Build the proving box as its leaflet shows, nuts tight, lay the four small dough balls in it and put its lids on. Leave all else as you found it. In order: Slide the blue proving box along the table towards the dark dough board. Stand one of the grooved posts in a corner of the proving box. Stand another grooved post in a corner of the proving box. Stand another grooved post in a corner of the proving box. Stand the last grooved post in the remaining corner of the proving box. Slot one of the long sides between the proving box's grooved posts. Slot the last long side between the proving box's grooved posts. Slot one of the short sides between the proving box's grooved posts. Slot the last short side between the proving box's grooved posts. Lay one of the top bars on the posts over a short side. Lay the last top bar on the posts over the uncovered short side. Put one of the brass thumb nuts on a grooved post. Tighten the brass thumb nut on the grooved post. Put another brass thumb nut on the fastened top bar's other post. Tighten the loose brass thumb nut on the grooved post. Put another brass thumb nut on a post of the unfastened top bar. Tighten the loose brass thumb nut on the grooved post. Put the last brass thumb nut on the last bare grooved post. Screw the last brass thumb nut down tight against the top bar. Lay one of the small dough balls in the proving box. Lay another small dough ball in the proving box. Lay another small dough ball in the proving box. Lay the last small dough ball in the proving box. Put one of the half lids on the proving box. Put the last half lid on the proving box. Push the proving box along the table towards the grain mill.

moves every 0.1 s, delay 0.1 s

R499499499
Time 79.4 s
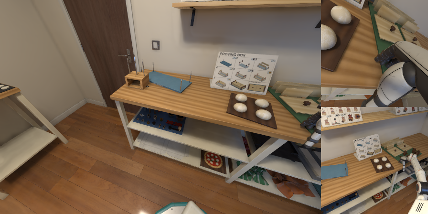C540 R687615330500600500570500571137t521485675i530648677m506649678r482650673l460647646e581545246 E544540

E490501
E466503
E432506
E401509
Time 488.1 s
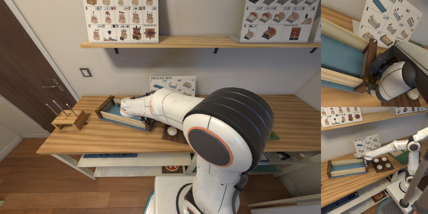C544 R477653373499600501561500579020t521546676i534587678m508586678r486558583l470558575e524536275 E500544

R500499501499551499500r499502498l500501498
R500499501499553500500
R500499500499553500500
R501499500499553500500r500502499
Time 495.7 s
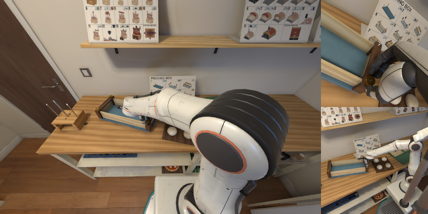C544 R477651373502600499532501595030t521541677i533592678m509592678r486557593l470555585e526535273 E500544

R502504499502474501500t500505500i500497500m500496500
R502503500501485502500t500506500i500496500m500495500
R501501500500493502500t500506500i500496500m500495500
R501500500t500501499i500501500m500499499
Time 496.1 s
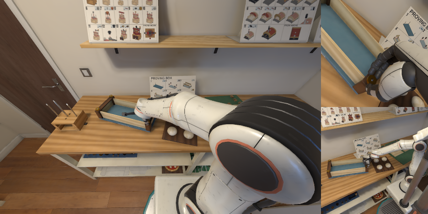C544 R477653373501600500498500600023t521544677i533589678m509588678r486557593l469555585e532534268 E500544

Rt501508497i500498499m500497498r500500499l501501498
R501500500501500500500t501515495i499495498m500494497r500500496l501501496
Rt501515496i499494498m500493498
Rt501516496i499494499r500500496l501501496
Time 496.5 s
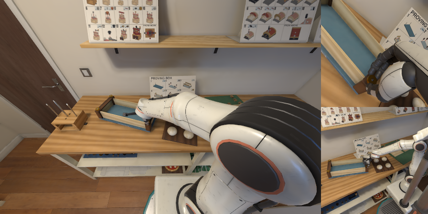C544 R477653373501600500497500600021t521546676i533588677m509588677r486557591l470556582e532534268 E500544

Rt502517495i499493498m499493497r500500496l501501496
R501499500500505500500r500500496
R500499500500521500500i499494498r499501496l500501497
R500499500500535500500r499501496l500501497
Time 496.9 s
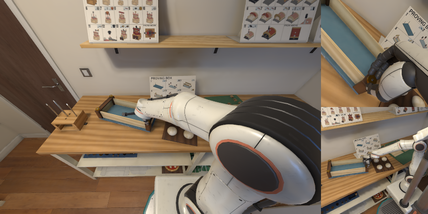C544 R477653373500600500504500600020t522546676i533588677m508587677r486557586l470557578e532534268 E500544

R500499501500544500500
R500499501500549500500i499493498r500501496l500501497
R500499501500551499500
R500499501500551499500
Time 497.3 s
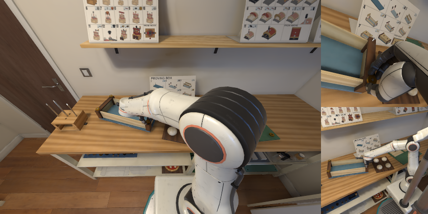C544 R477653373499600501566500576020t522546676i533588677m508587677r486558581l469559574e522536277 E500544

R501499501499551499500t501516496r500502499l500501499
R501499500499553500500
R501499500499553500500
R501499500499552500500r499501499
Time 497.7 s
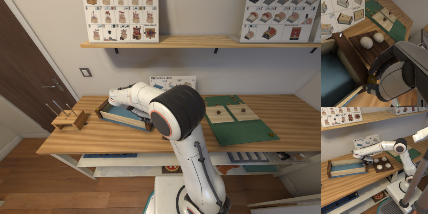C544 R477653373500600501600500508020t522546676i534588677m508587677r486560580l469560573e508545292 E500544

R501499500499552500500
R501499499499552501500
R501499499499553501500
R501499499499553501500
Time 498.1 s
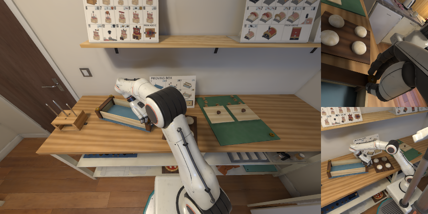C544 R477653374501600501576500435020t522547676i534588678m508587677r485561579l469560572e503556307 E500544

R501499498500552501500
R501499498500549502500t500512496i499494498m500495498
R501498498500535502500t500505499i500498500m500498500
R501498498499517502500t499500500i500501500m500501500
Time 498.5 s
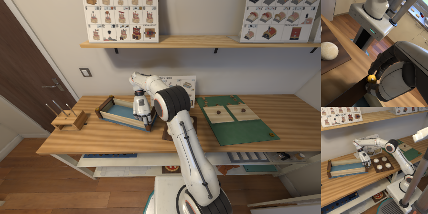C544 R477653374502600500512500401020t522546676i534588677m508587677r485561579l469560572e508560316 E500544

R500497498500506502500t500499500i500502500m500501500
R500496498500499502500t500499500i500502500m500502500
R501495499500481501500t500499500i500503500m500503500
R501494500500461501500i500502500
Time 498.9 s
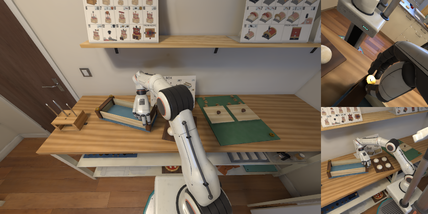C544 R477652374501600500508500400025t521544677i534590678m508589677r485561579l469560572e511559316 E500544

R499496499500449500500t500497500i499500500r500499502l500499502
R500498499500445499500i500499500m500501500r500499505l501497504
R500499498500443498500r500498505l501497508
R501498499500444498500i500501500r500498509l501499505
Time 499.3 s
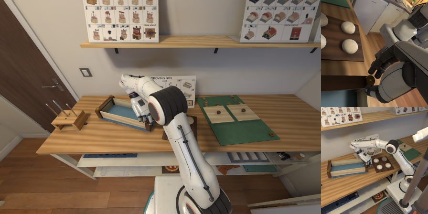C544 R477651374499600500574501433029t521541677i534591678m508591677r486559583l469558576e505558311 E500544

R501498499500444499500m501501501l500500504
R501499499501445499500r500499506l501500502
R500498498501444499500l500500502
R500498497501444499500r500500503l501500502
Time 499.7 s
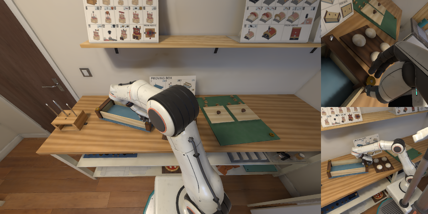C544 R477651374500600499599501511030t521541677i533592678m509592678r486557591l469557581e506547296 E500544

R501498498501445499500l500500502
R501498498501446500500
R501498498501448501500l501499501
R501499498501451501500l501499501
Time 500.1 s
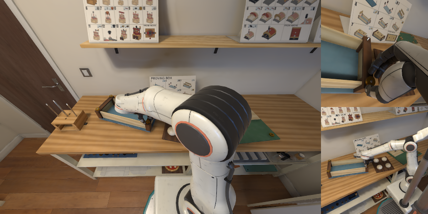C544 R477651374501600499561500580030t521541677i533592678m509592678r486557594l469557583e519537279 E500544

R501501498501456501500
R502503498501465501500
R502504499501476501500t500506500i500496501m500494500
R501503500501487501500
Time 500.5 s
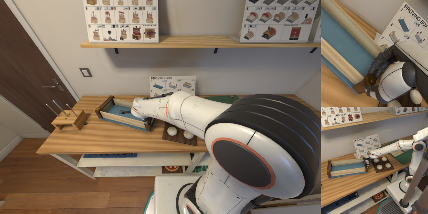C544 R477653373501600499505501600030t521541677i533592678m509592678r486557594l470556584e531534269 E500544

R501502500500494501500t500506500i500495500m500494500
Rt500500499i500493499m500499499
Rt500500499i500493499
Rt500509498i500497499m500496498r500500499
